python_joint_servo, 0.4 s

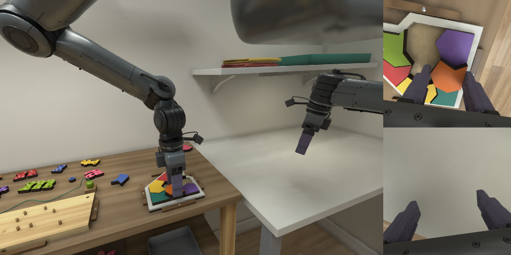R joints -39 2 -10 139 61 -90 92, 214 -246 99, 17 12 -98, 57 -82 0, 94. L joints 71 46 -124 123 -54 -35 -111, 247 219 38, 0 0 -100, -100 1 1, 53. Torso joints 500. Base. Camera -221 325 365, 90 -32 -29, -35 -94 -4
right.servo_j([-0.678, 0.029, -0.176, 2.432, 1.069, -1.579, 1.610])
right.gripper.move(0.094)
left.servo_j([1.244, 0.806, -2.160, 2.142, -0.942, -0.610, -1.946])
left.gripper.move(0.053)
torso.move(0.500)
base.move(0.000, 0.000, 0.000)

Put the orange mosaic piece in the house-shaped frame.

left.servo_j([1.222, 0.800, -2.165, 2.116, -0.912, -0.618, -1.973])
left.gripper.move(0.043)
